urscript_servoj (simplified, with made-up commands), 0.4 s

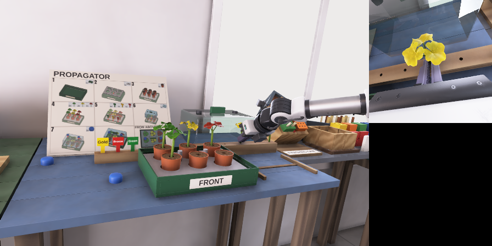R joints 45 100 -103 97 -127 40 -117, 938 54 60, 76 18 -63, 22 -98 -1, 5. Torso joints 568. Base. Camera 82 436 301, 96 -17 -21, -16 -98 8
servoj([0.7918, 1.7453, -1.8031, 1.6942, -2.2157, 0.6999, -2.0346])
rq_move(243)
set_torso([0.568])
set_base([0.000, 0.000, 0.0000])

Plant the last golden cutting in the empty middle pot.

servoj([0.8011, 1.8233, -1.7622, 1.6962, -2.0956, 0.7114, -2.0892])
rq_move(240)
